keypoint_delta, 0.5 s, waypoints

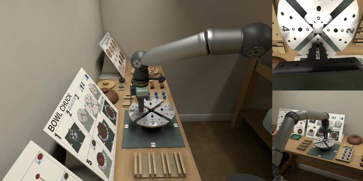R 11 450 625, 0 100 0, 12 0 -99, 9. Base. Camera 556, -1 50 87, 100 2 0

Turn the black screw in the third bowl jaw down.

R500500500513500514487500486 B500500500
